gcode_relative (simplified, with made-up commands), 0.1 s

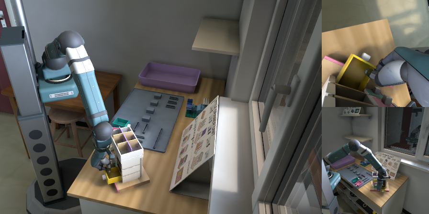R 194 -489 53, 56 6 -83, -81 26 -52, 0, tips 34 53 119, 19 52 122, 6 41 64. Base. Camera 49 -1319 948, 34 75 -56, 92 -38 5

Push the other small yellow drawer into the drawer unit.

G91 G1 X3.6 Y0.6 Z-0.5 A0.0 B0.2 C0.0 S0.0
